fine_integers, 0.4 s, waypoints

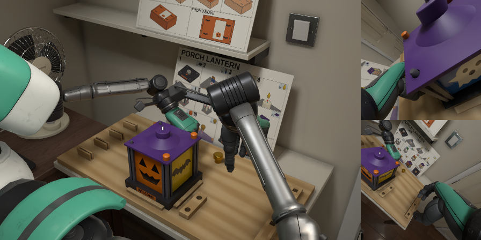R 414 -251 1116, 0 0 -100, 98 19 0, 40, tips 15 19 124, 24 74 126, 7 74 125, -10 40 66, -21 39 60. L 613 18 896, -4 -9 -100, 1 100 -9, 4, tips 15 -34 124, 15 -62 125, 7 -44 66, -10 -40 59, -21 -40 53. Base. Camera -119 -508 1556, 69 51 -52, 59 -81 0
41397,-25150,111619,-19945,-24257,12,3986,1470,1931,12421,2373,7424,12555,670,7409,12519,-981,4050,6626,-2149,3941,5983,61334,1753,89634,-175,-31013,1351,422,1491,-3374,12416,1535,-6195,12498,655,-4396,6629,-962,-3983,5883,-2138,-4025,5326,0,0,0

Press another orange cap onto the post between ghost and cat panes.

41355,-25138,111643,-19948,-24262,9,3980,1482,1933,12389,2371,7429,12553,673,7411,12520,-990,4075,6541,-2129,3951,5987,61344,1824,99426,1947,-31041,1364,0,1586,-3759,12306,1573,-5750,12376,659,-4397,6610,-963,-4205,5854,-2098,-4018,5318,1,13,-2
